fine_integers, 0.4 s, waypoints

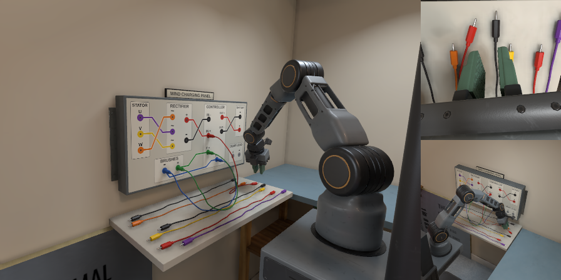R 496 -298 94, 6 -41 -91, -99 -17 1, 20. Base. Camera -62 615 378, 69 -71 -15, -72 -70 3
49552,-29820,9367,21560,-18167,4667,1966,0,0,0

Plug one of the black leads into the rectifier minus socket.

49449,-31328,5714,19872,-19663,4414,1966,16,0,4
